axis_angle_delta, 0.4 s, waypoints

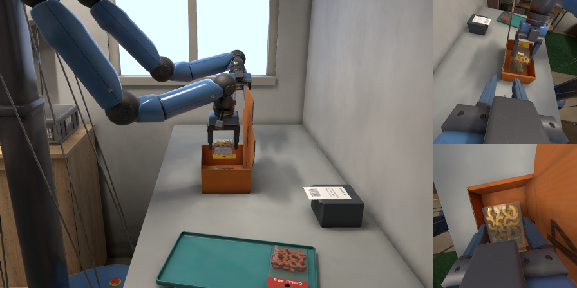R 527 47 119, 0 26 -97, 100 2 0, 75. L 597 251 226, 3 -80 -59, -100 -2 -2, 36. Base. Camera 493 -1216 568, 1 94 -33, 100 -1 0

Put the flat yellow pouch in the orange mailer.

right position: 0.0 -0.1 -7.1; rotation: -1.00 -0.02 0.00 2.6; gripper: 7.5
left position: 0.0 0.0 0.0
base: 0.0 0.0 0.0
